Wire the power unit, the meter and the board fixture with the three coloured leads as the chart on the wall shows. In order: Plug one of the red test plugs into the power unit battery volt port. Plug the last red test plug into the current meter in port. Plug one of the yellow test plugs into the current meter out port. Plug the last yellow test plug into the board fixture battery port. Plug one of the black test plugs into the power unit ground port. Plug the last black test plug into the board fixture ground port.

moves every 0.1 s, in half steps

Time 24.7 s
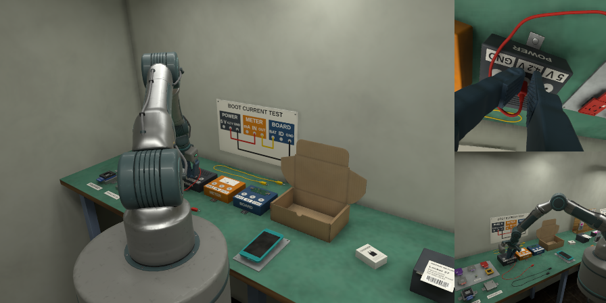C523 R451677598509596526418493557010e449547514

R500508494
R500502494
R501498496
R501494496
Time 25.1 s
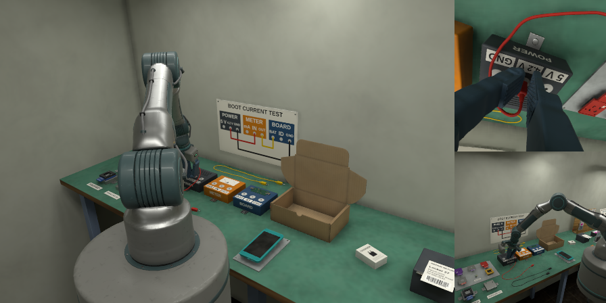C523 R451677598509596525418493557010e449547514

hold
hold
hold
R501494496500500500512
hold
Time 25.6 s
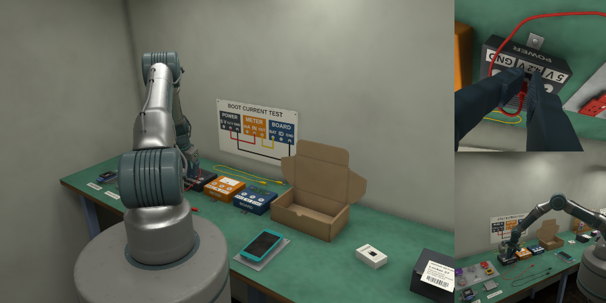C523 R451676598509597524418493556013e449546513

hold
hold
R501494496
R499480496
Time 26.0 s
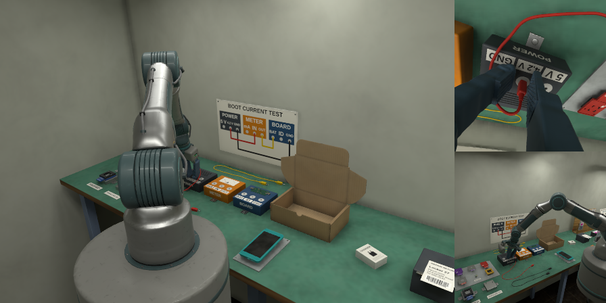C523 R451676598509597524418493556022e449546513

R496458495
R496426495499496498500
R497404492496490495500
R501410491486472484500
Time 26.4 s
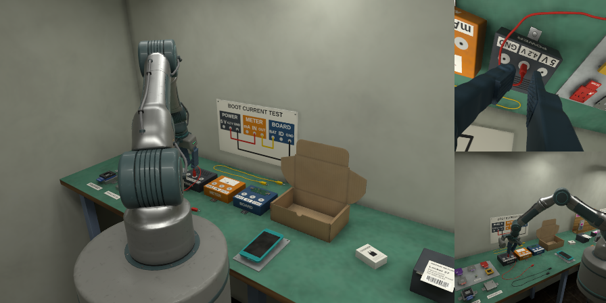C523 R450661597510597523415496552022e449538509

R506434487476454473503
R509462484468444464500
R511478477468442463500
R511488466470442464500
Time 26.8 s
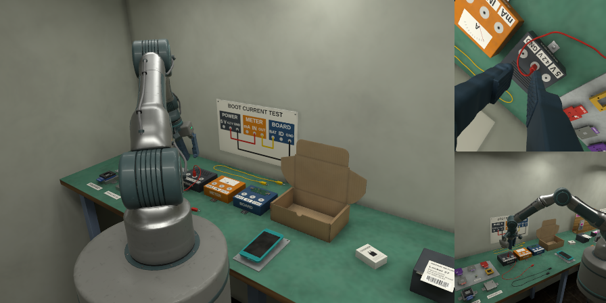C523 R452654594527596510404525514025e445537508

R513494459473444465500
R514498450473442465500
R514504444471442466500
R512506438471440466500
